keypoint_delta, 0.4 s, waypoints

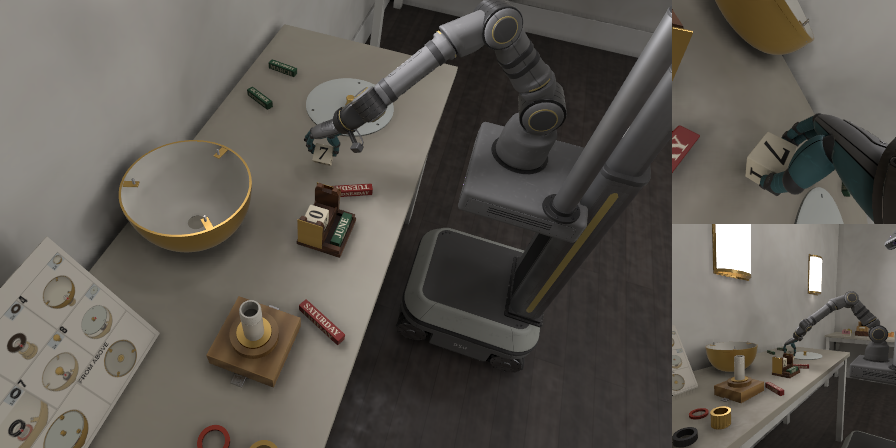R 11 915 942, 3 99 16, -98 0 22, 41, tips 13 10 104, 18 64 105, 3 64 105. Base. Camera 1759, 4 79 61, 100 -5 0

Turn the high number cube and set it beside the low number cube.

R514509464474482575501481546t501514498i500491498m500495499 B500500500
